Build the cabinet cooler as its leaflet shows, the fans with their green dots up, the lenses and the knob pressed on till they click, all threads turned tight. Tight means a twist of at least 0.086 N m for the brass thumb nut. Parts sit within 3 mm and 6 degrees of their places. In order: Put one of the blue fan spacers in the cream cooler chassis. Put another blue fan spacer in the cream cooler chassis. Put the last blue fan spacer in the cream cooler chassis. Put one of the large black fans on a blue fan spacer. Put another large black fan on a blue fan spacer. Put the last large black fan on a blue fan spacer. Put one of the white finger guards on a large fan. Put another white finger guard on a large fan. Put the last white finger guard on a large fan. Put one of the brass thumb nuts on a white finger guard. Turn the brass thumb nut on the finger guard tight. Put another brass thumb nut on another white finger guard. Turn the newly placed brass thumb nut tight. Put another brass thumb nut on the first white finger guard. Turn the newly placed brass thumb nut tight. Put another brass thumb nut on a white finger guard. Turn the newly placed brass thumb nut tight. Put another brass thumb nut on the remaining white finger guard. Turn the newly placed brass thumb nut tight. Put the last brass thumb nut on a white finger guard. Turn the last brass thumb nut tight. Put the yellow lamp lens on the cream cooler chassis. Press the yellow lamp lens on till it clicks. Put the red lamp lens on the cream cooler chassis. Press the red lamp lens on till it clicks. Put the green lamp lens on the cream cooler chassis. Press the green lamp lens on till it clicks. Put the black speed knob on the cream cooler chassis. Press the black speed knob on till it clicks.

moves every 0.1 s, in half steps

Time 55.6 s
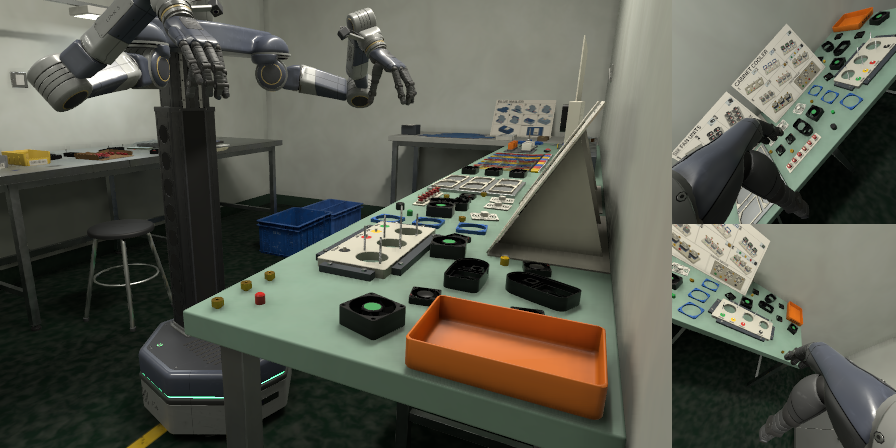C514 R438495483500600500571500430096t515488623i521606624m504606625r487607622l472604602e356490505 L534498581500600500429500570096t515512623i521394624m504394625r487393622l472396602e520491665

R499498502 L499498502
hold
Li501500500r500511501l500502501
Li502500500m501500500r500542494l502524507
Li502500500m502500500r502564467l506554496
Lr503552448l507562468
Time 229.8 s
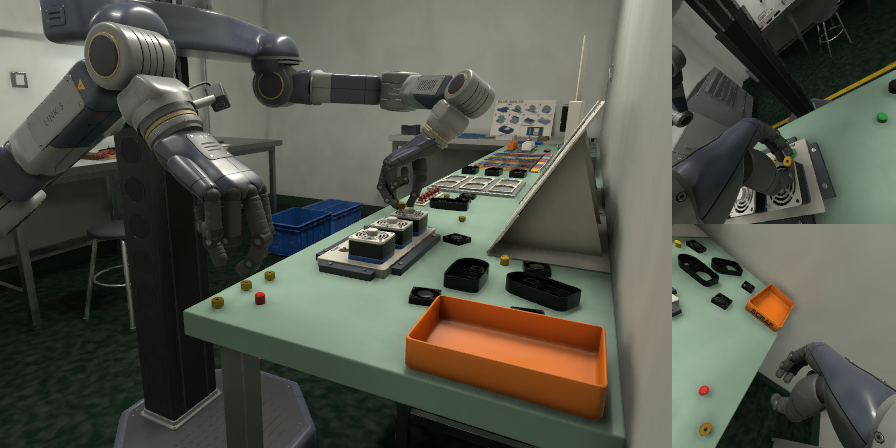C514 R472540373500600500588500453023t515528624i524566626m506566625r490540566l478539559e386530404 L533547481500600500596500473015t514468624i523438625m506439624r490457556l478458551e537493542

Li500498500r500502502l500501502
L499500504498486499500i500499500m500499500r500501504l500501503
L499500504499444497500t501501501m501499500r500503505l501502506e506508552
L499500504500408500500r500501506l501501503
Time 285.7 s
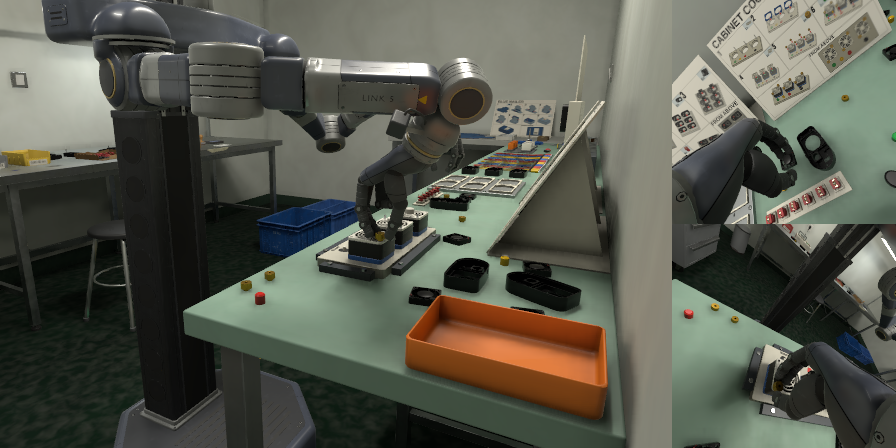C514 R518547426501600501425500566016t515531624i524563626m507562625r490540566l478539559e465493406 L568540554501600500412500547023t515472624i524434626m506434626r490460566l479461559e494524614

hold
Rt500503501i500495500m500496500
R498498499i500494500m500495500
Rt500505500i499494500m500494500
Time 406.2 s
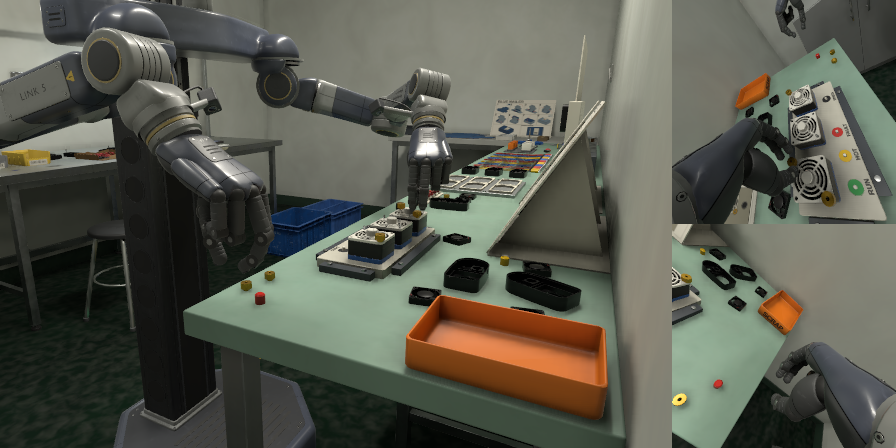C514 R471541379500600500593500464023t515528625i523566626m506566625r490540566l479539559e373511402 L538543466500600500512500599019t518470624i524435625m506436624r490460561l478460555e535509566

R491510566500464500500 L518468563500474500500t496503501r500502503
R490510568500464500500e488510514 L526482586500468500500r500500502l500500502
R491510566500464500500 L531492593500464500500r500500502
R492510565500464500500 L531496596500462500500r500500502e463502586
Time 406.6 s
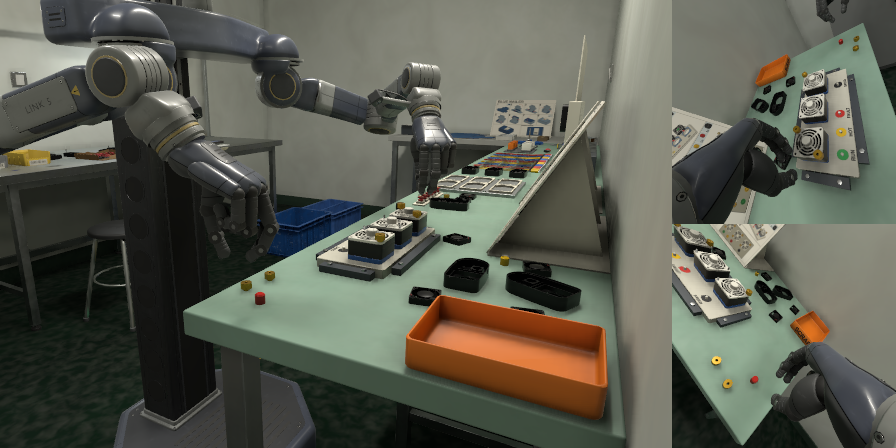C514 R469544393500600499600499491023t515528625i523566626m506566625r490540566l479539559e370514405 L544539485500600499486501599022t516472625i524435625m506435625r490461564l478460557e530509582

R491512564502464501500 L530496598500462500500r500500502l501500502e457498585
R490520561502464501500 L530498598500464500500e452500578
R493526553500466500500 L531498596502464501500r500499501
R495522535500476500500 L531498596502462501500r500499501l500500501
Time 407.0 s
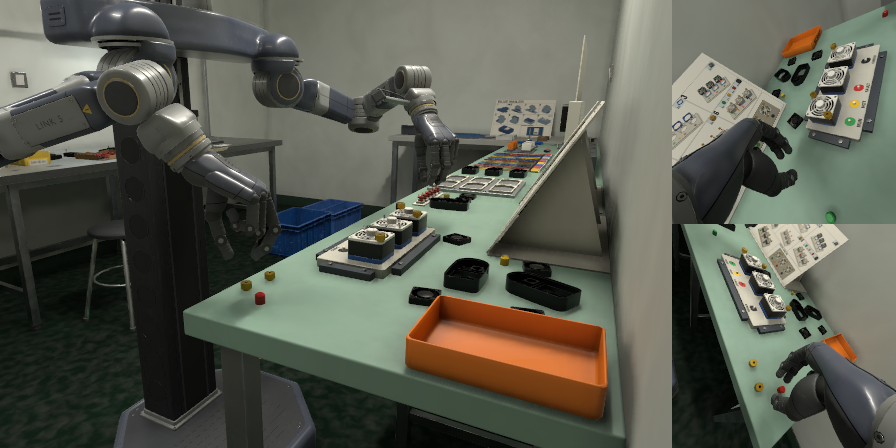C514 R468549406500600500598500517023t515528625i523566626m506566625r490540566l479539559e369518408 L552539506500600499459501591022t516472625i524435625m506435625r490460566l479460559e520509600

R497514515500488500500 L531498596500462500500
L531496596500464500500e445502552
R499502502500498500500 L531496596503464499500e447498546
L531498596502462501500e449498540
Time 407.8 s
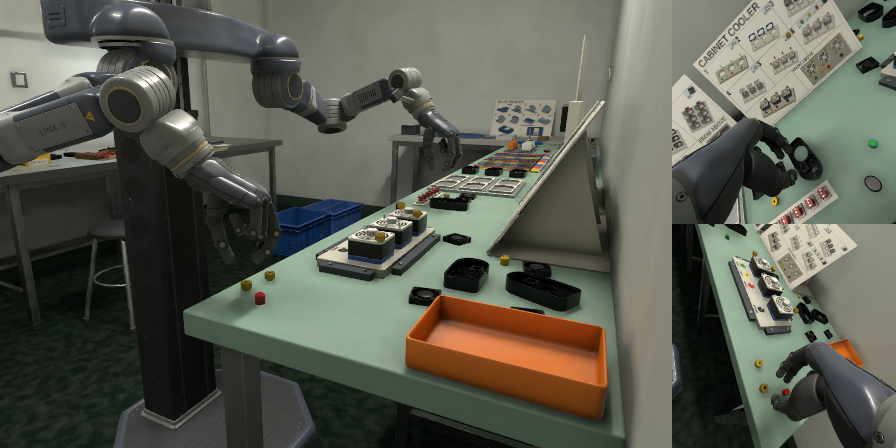C514 R468550406500600499598500521023t515528625i523566626m506566625r490540566l479539559e369519408 L566538549500600499416501554022t516472625i524435625m506435625r490460566l478460559e496511619

L516510554503476499500
L509510530500486500500
L504504512
hold
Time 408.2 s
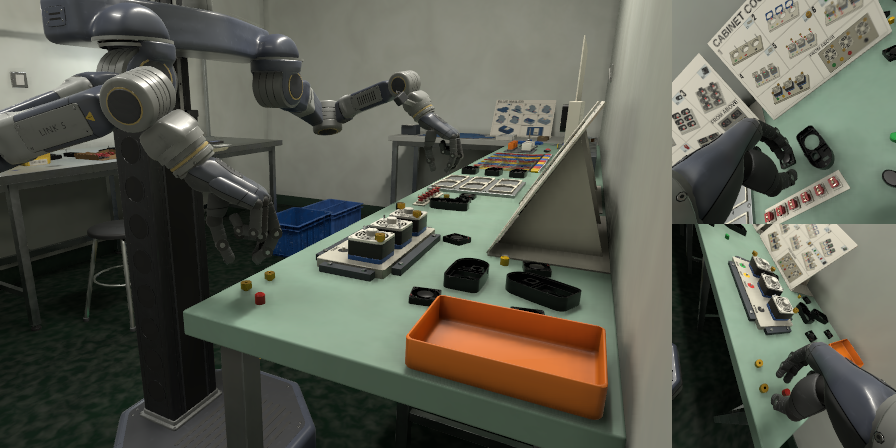C514 R468550406500600500598500521023t515528625i523566626m506566625r490540566l479539559e369519408 L568540555500600499411500546022t516472625i524435625m506435625r490460566l478460559e492512620

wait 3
R499500502
L497500498
hold
hold
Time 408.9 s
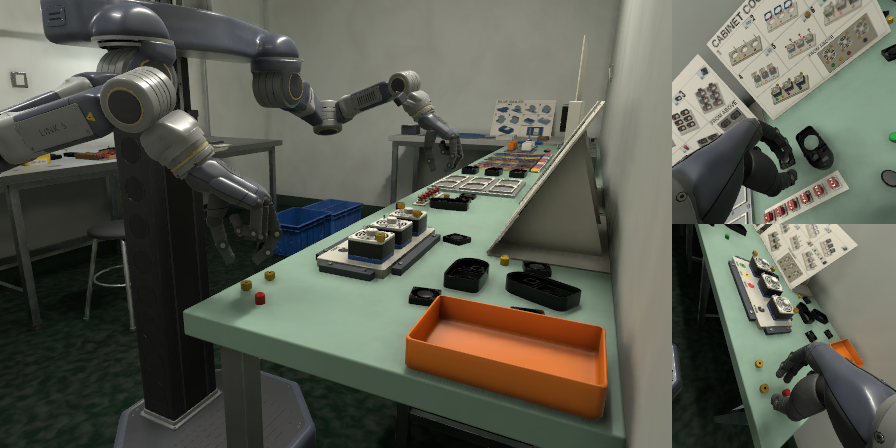C514 R468550406500600500598500521023t515528625i523566626m506566625r490540566l479539559e369519408 L568540554500600500411500547022t516472625i524435625m506435625r490460566l478460559e492512620

R499518509501500498500
R497536515
R497540512
R498538506500500500500
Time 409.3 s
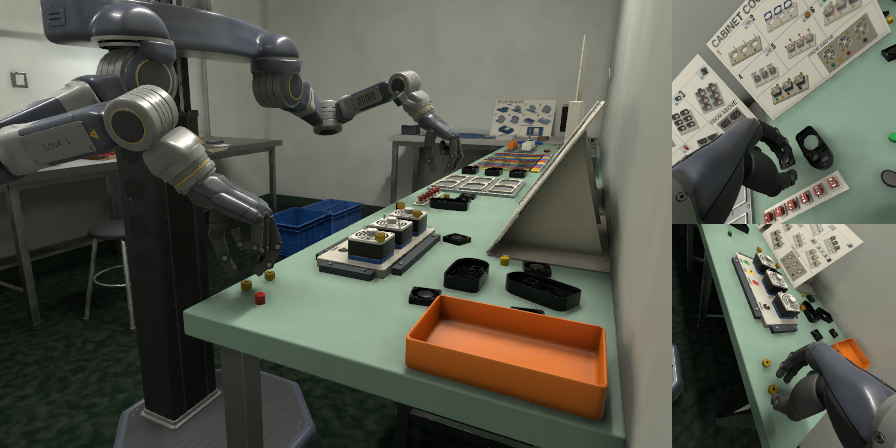C514 R468556409501600500598499521023t515528625i523566626m506566625r490540566l479539559e368523412 L568540554500600499411500547022t516472625i524435625m506435625r490460566l478460559e492512620

R499530502
R498518499e498502503
R498508499
R497502501
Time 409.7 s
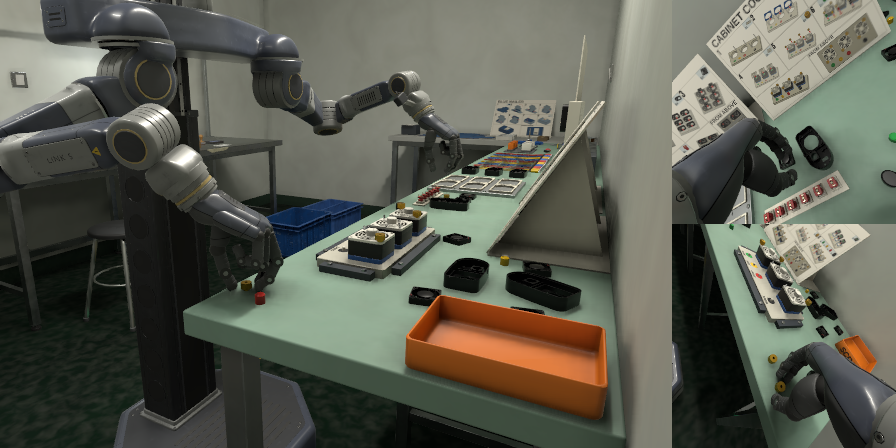C514 R468561409500600500598500521023t515528625i523566626m506566625r490540566l479539559e368525413 L568540554500600499411500546022t516472625i524435625m506435625r490460566l478460559e492512620

hold
Rt500506500i500494500m500495500
hold
Ri500494500m500495500
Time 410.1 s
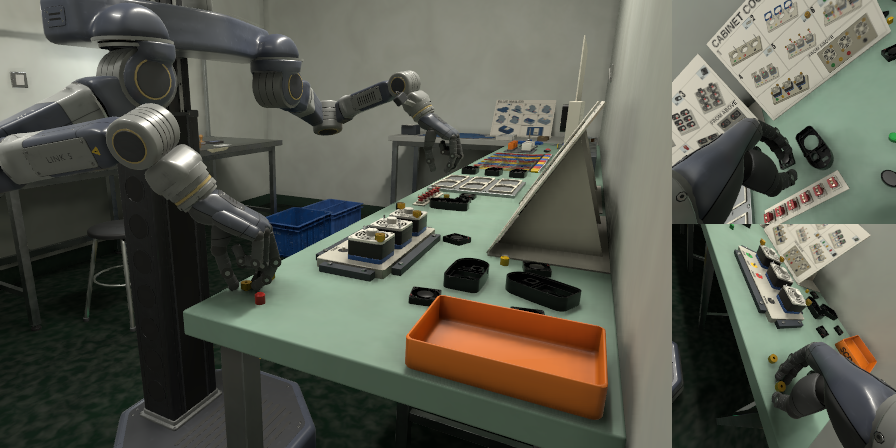C514 R467561409500600500598500521016t515531625i523562626m506562625r490540566l479539559e368525413 L568540554500600499411500546022t516472625i524435625m506435625r490460566l478460559e492512620

Rt500506500i500494500m500495500
Rt500503499i500498499m500499499
Rt501509498i500495499m500496499r500500499l500500499
Rt501513496i499494498m499495498r500500497l501500497
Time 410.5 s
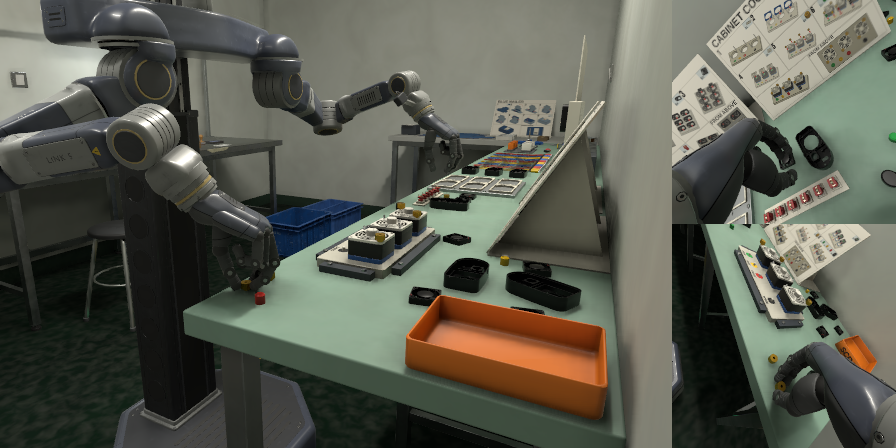C514 R467561409500600500598500521009t515535624i524557625m507559625r490540566l479539559e368525413 L568540554500600499411500546022t516472625i524435625m506435625r490460566l478460559e492512620

Rt502515495i499493497m499493497
Ri499492497m499492497r500500497
Rr500500497l500500498
Rt501513496m500493497l500500498
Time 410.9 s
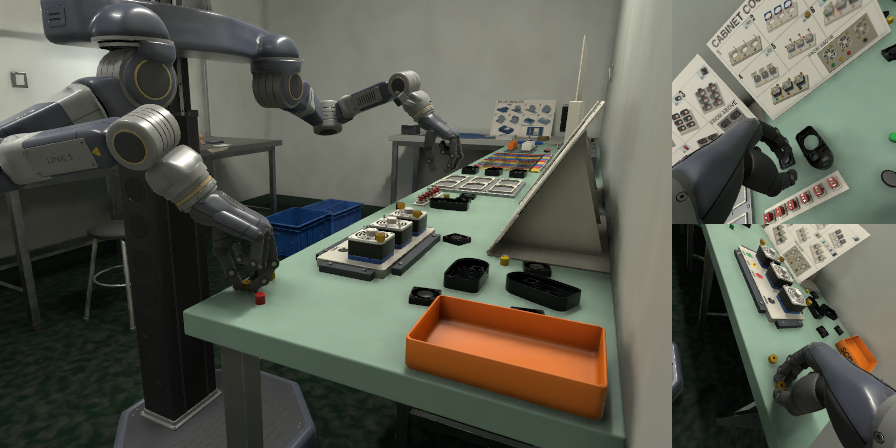C514 R468561409500600500598500521006t515536624i525556625m506558625r491540562l479539556e368525413 L568540554500600499411500546022t516472625i524435625m506435625r490460566l478460559e492512620

Rr500500497l500500498
Rr499500497l500501498
R500486500500498500500
R498460499500494500500t501512496r500501497l500501498
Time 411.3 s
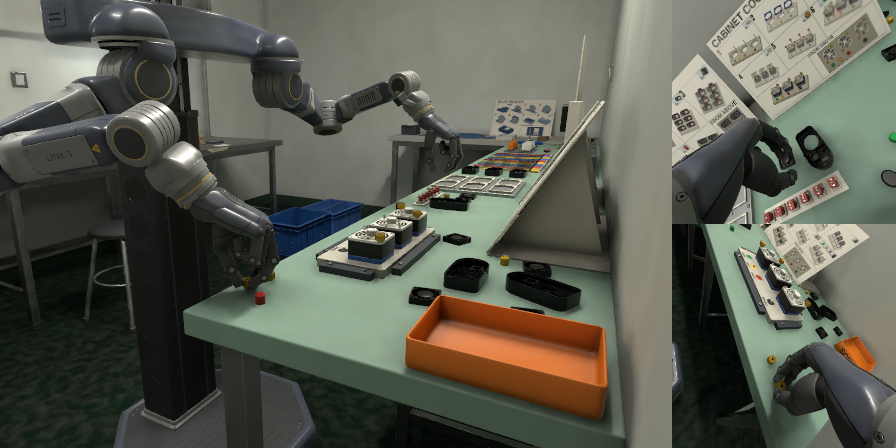C514 R468559409500600500597500522006t515536624i525556625m506557625r490540559l479540553e368524412 L568540554500600499411500546022t516472625i524435625m506435625r490460566l478460559e492512620

R501438503500486500500
R509426508500476500500i498494498m500495498r500501498l500501498
R524430519500468500500t501512496r500501499e543456444
R541444533500466500500t501511496e562458441
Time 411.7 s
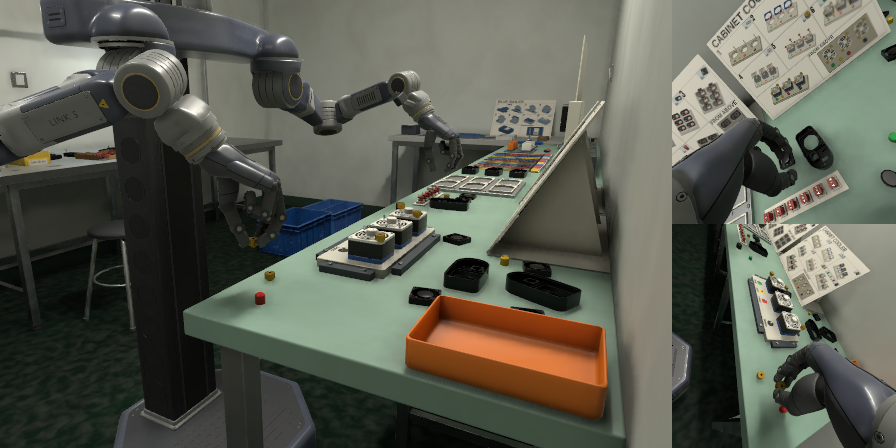C514 R472544412500600500591500541006t515536624i524556625m506558625r490541557l478541551e374516403 L567540554500600499411500546022t516472625i524435625m506435625r490460566l478460559e492512620

R555462544500466500500r499502499e579472445
R563480550500464500500e587480450
R566492552501464498500e593486459
R566496552501466498500t501513496i498493497m500494497
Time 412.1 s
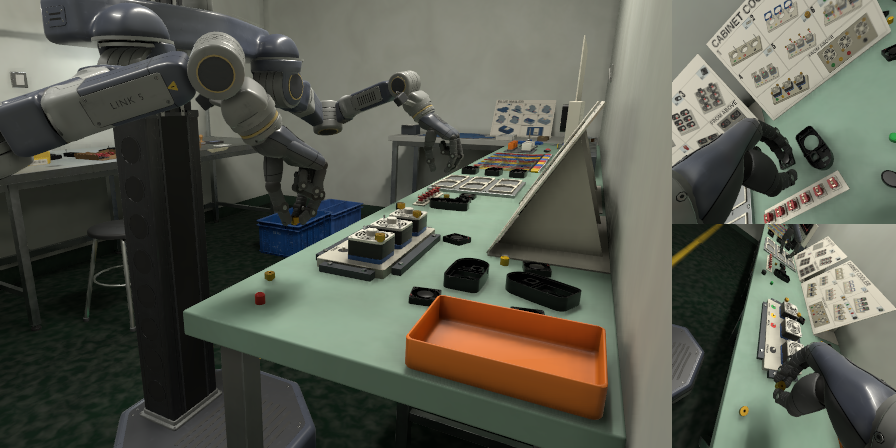C514 R486540423500600500577500564006t515536624i524556625m506558625r490543556l478541551e392511392 L568540554500600500411500546022t516472625i524435625m506435625r490460566l478460559e492512620

R566498552500466500500
R566498552500464500500
R566500552501464498500t501514496e600490491
R565502554501466498500e604488500
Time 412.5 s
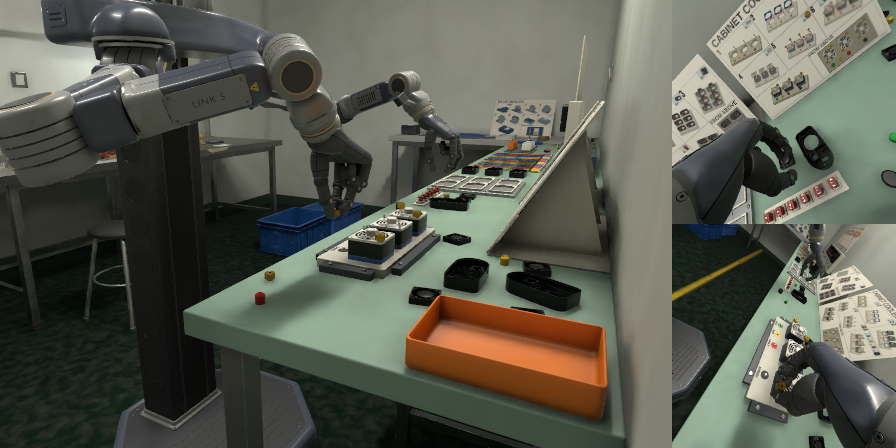C514 R501540434500600501556500583006t515536624i524556625m506557625r490543556l478541551e416509388 L568540554500600499411500546022t516472625i524435625m506435625r490460566l478460559e492512620

R561508549498468499500e598494509
R553516543499470497500e584504516
R537520530501476498500e556506514
R514516515501488498500t501512496
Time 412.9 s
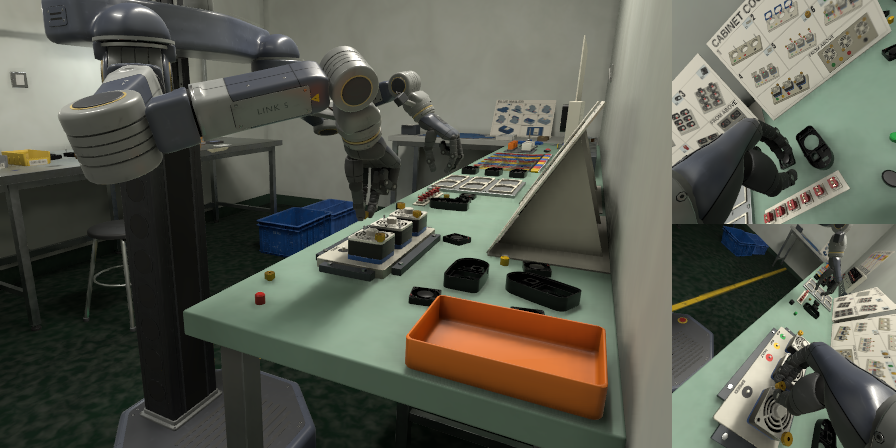C514 R512544442500600501538500592006t515536624i524556625m506558625r490543556l478541551e434509391 L568540554500600499411500546022t516472625i524435625m506435625r490460566l478460559e492512620

R501508503500496500500m500495498
R497504498498498499500i499494498
R498502499
R498500499501500498500t501511496 L498498499
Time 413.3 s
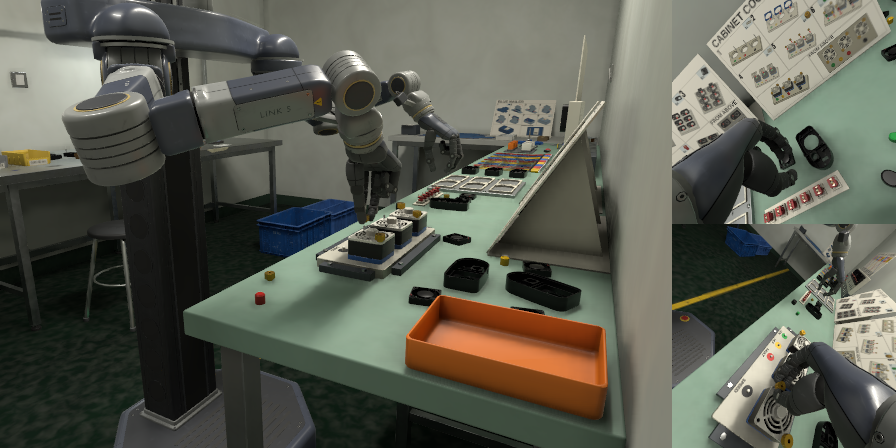C514 R512545442500600500537500593006t515536624i524556625m506558625r490543556l478541551e435509391 L568540554500600499411500546022t516472625i524435625m506435625r490460566l478460559e492512620

hold
hold
hold
Rt501513496i498493497m499494497
R497500501
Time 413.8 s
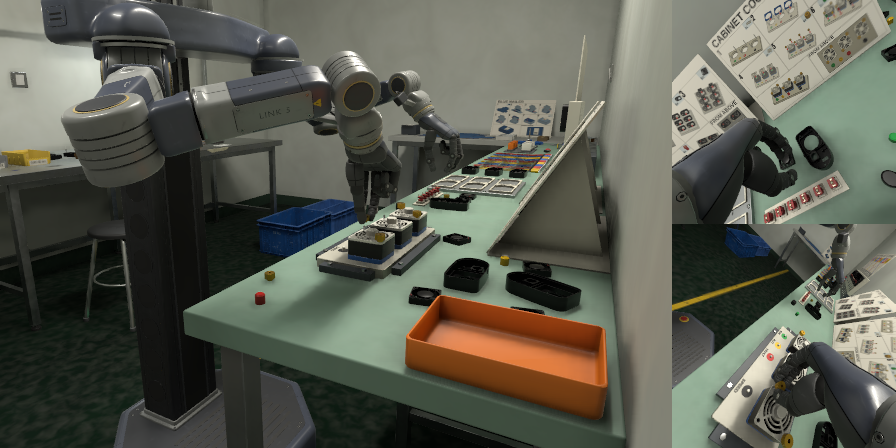C514 R512545442501600501537499593006t515536624i524556625m506558625r490543556l478541551e434510391 L568540554500600499411500546022t516472625i524435625m506435625r490460566l478460559e492512620

R497506501499500502500m500493497
R498512499t502514496
R498512499
R497508501
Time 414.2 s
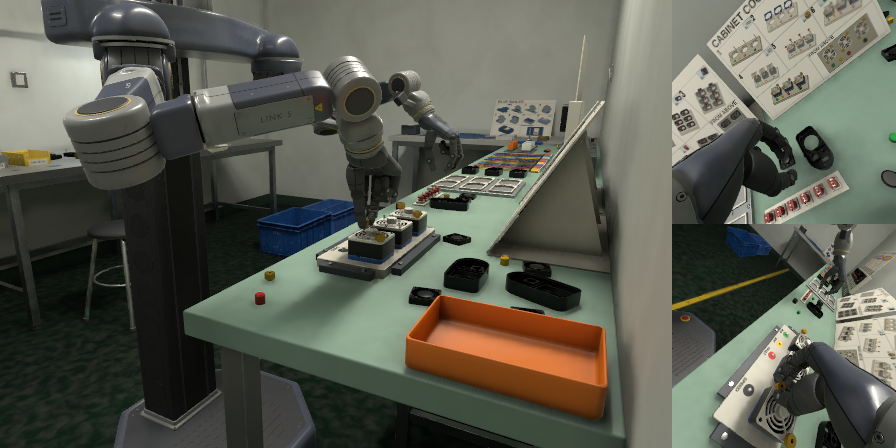C514 R512547442500600500537500593006t515536624i524556625m507558625r490543556l478541551e434511392 L568540554500600499411500546022t516472625i524435625m506435625r490460566l478460559e492512620

R497504501
hold
Rt501512496i499493498m499494497
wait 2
Rt501511496i498494498m500495498
R497500498
Rt501510497
Rt501511497
Ri499493497m500494497
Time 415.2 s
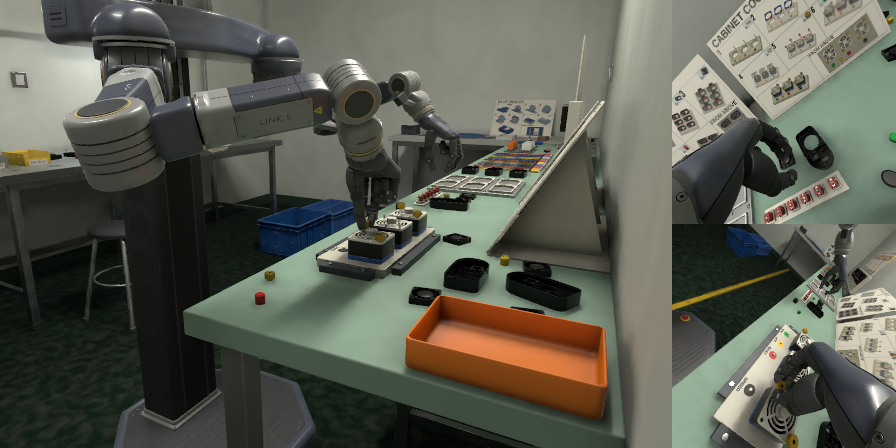C514 R512547442500600500537500593006t515536624i524556625m506558625r490543556l478541551e434511392 L568540554500600499411500546022t516472625i524435625m506435625r490460566l478460559e492512620

Rt502512496
hold
R497500498499524502500t501511497
R497500498497566501500e456494487
R496500499498590499500t502512496i498492497m499493497
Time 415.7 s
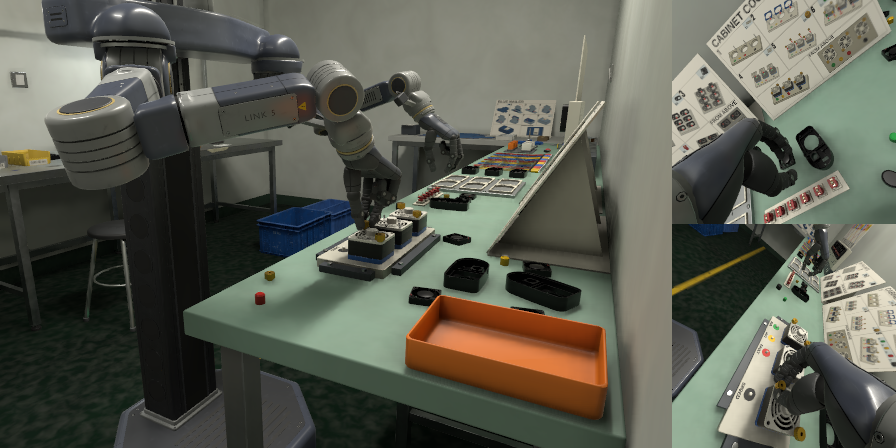C514 R512547442499600499565502576006t515536624i524557625m507559625r490543556l478541551e430510390 L568540554500600499411500547022t516472625i524435625m506435625r490460566l478460559e492512620

R496500499501592498500
R498500499501588498500t502511496i498493498e476498496
R498500499498586499500
R498500499498584499500
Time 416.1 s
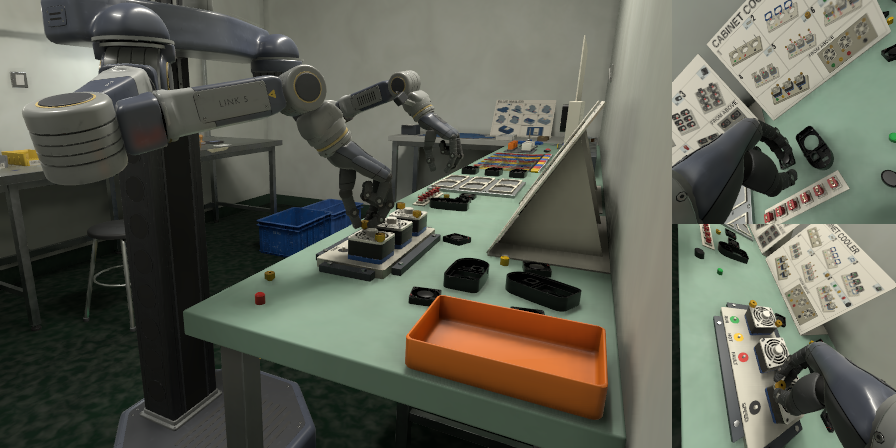C514 R511547443499600499598501520006t515537624i524557625m506558625r490543556l478541551e425509389 L568540554500600499411500546022t516472625i524435625m506435625r490460566l478460559e492512620

R498500499500586500500i497491497
R500500500500592500500
R500500500498598499500e593500527
R498500499498604499500
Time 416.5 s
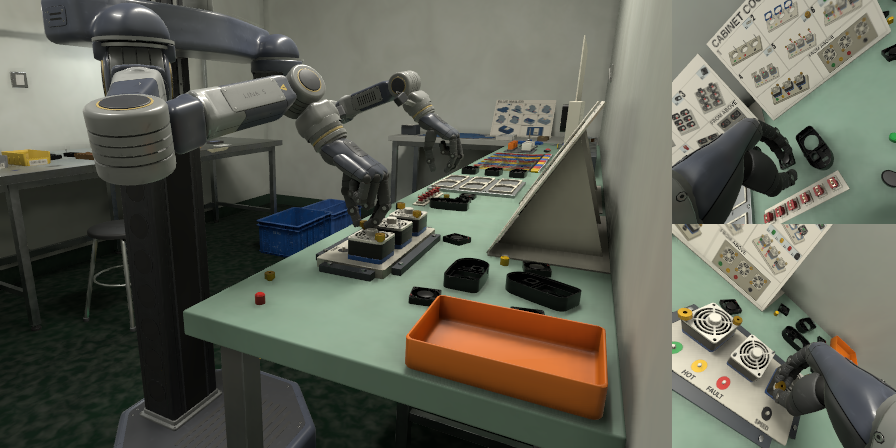C514 R512547443500600500587500451006t515535624i523556625m506557624r490543556l478541551e439510393 L568540554500600499411500546022t516472625i524435625m506435625r490460566l478460559e492512620

R498502499499608502500e614476549
R496502499499610502500e608436547
R497500498497604501500t501514495i499493497m500495498e591428547
R497500498497564501500e552458533
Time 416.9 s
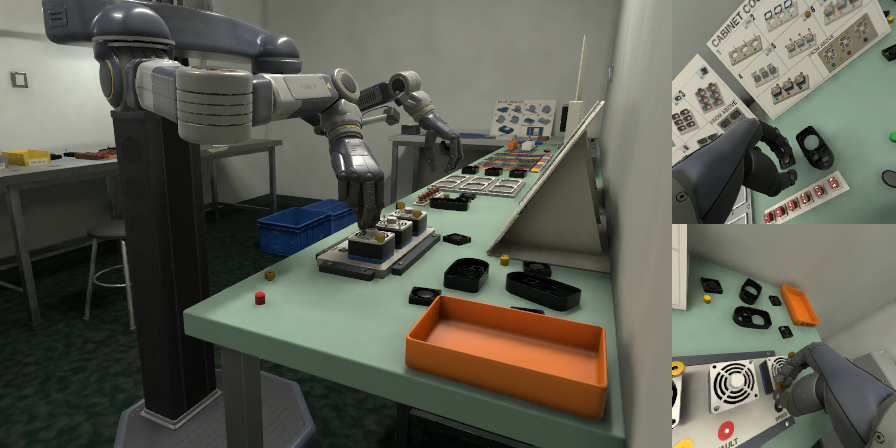C514 R512547443500600500534500406006t515535624i523556625m506557624r490543556l478541551e461500403 L568540554500600499411500546022t516472625i524435625m506435625r490460566l478460559e492512620

R496498499500522500500
hold
R497500498
Rt501511497i499494498m500496498
Rt500504499i500498499m500499499
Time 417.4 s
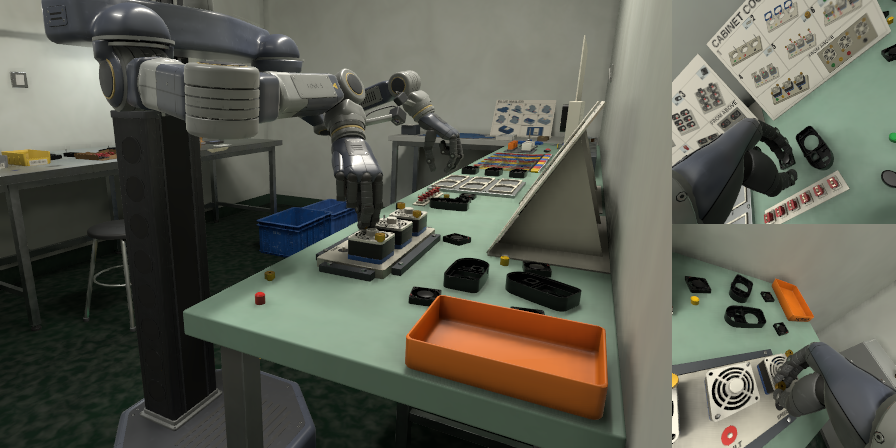C514 R512547443500600500524500403006t514535624i524556625m506557625r490543556l478541551e463498405 L568540554500600499411500546022t516472625i524435625m506435625r490460566l478460559e492512620

Rt500499500i500501500m500501500
Rt500498500i500503500m500502500
Rt500497500i500504500m500503500
Rm500503500
hold
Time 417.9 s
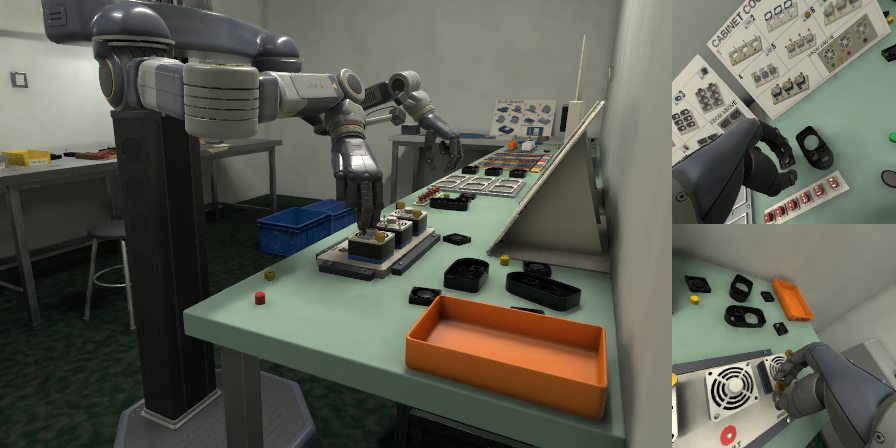C514 R512547443499600500524500403013t514532624i524560625m506561624r490543556l478541551e463498405 L568540554500600499411500547022t516472625i524435625m506435625r490460566l478460559e492512620

Ri500502500r500500503l500499502
R497498501500492500500m500501500r500499504l501498505e496490495
R498498499500454500500r500498507l500499504e470468473
R497498498500412500500i500501500
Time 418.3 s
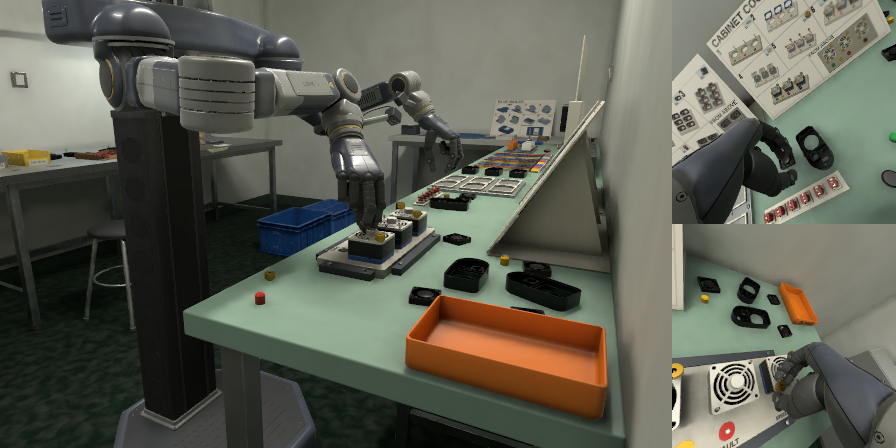C514 R512547443499600500539500408015t514532624i524562625m506562625r490541560l478540555e460495402 L568540554500600499411500546022t516472625i524435625m506435625r490460566l478460559e492512620

R495498497501394498500m500501501r500501503l500500502e405472440
R495498497503392499500r500500503l501499504
R496498499502396501500e390490452
R497500501501400498500
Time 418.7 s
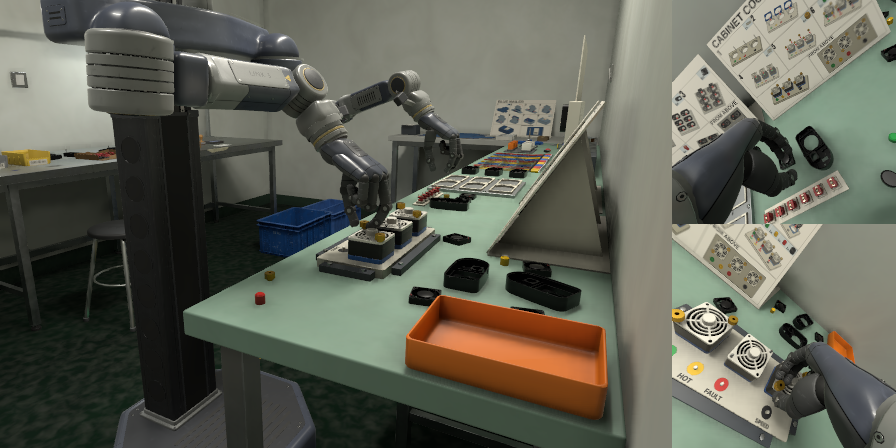C514 R512547443498600500593501464016t514531624i524562625m506563625r490541565l478539559e439491390 L567540554500600499411500546022t516472625i524435625m506435625r490460566l478460559e492512620

R498498499501410498500e419494477
R498496499503420499500
R498498499503426499500
R501498498502428497500
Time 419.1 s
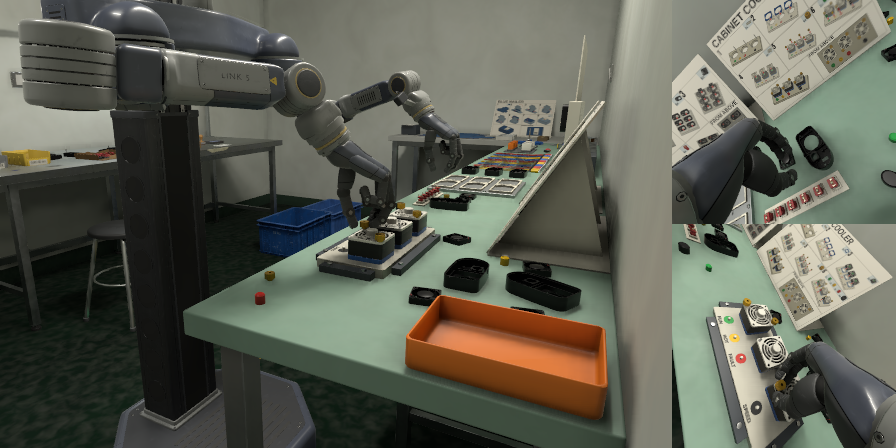C514 R511547443498600499596502526016t514531624i524562625m506563626r490541565l478539559e425490387 L568540554500600499411500546022t516472625i524435625m506435625r490460566l478460559e492512620

R501496498502428497500
R498498499503426499500r500500501e512532503
R498500499502420501500e532530507
R500498500500412500500
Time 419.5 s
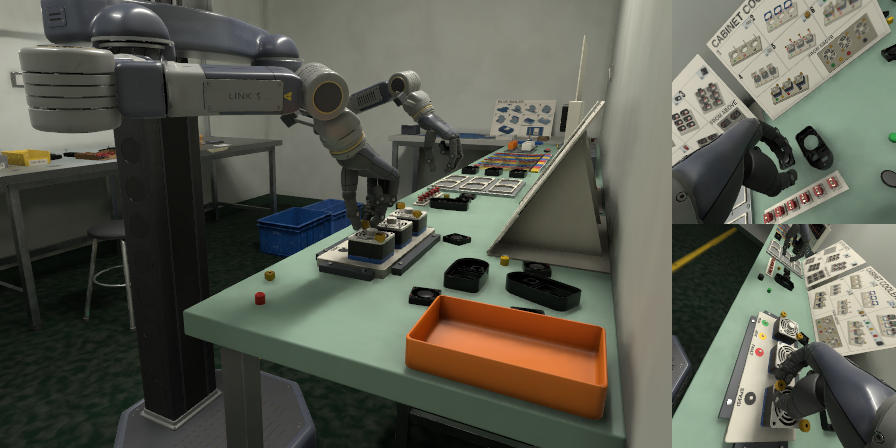C514 R512547442499600500567501574016t514531624i524562625m506563626r490541566l478539559e427496387 L568540554500600499411500546022t516472625i524435625m506435625r490460566l478460559e492512620

R500498500500402500500e571526519
R499500502500394500500
R499500502500392500500e596500536
R499500502500390500500
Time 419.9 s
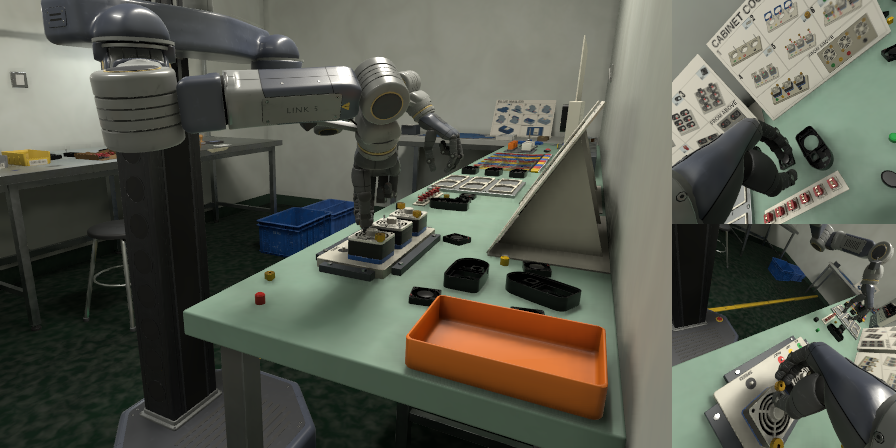C514 R512547442500600500495500600016t514531624i524562625m506563626r490541566l478539559e445500393 L568540554500600499411500546022t516472625i524435625m506435625r490460566l478460559e492512620

R498500499500390500500e601480554
R498500499500390500500e595470560
R498498499497412501500e570460550
R498498499497456501500
